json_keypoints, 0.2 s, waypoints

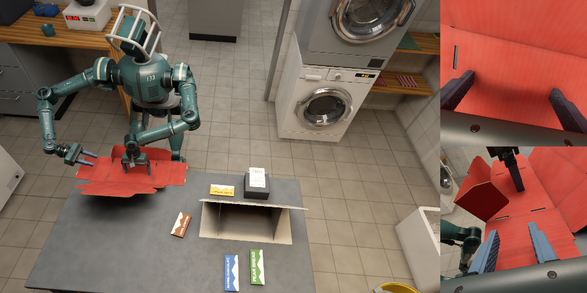R 479 -203 50, 1 91 -41, 100 -1 1, 43. L 508 30 16, 15 0 -99, -1 -100 0, 110. Base. Camera 1287 453 1194, -64 0 -76, -6 100 4
{"right": {"points": [477.6, -312.3, 99.3, 448.0, -202.7, 49.3, 510.5, -203.3, 50.1]}, "left": {"points": [490.6, 30.5, 134.7, 508.0, -34.5, 16.0, 508.9, 95.2, 16.0]}, "base": [0.0, 0.0, 0.000]}

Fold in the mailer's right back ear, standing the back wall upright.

{"right": {"points": [519.8, -325.6, 99.1, 497.9, -215.6, 46.2, 560.2, -221.1, 45.9]}, "left": {"points": [489.7, 30.7, 122.9, 505.6, -34.5, 4.1, 507.3, 95.5, 4.1]}, "base": [0.1, 0.1, 0.000]}
